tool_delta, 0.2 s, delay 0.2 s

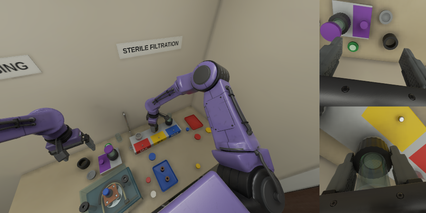R -38 615 444, 0 100 0, -18 0 -98, 55. L -349 464 202, 0 100 0, -90 0 -43, 94. Base. Camera 696, 0 69 73, 100 0 0

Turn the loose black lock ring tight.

R501501500499500621494 L500500499500500500500
